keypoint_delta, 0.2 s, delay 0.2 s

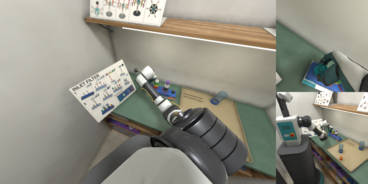R 101 591 589, -1 100 0, 44 1 90, 27, tips 15 25 124, 24 68 125, 6 67 125, -10 43 56, -22 42 51. Base. Head -38 50. Camera 669, 1 77 63, 100 -1 0

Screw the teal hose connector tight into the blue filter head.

R498499500506500516500500486t502512497i499493498m500494497r500499500l500500500 B500500500
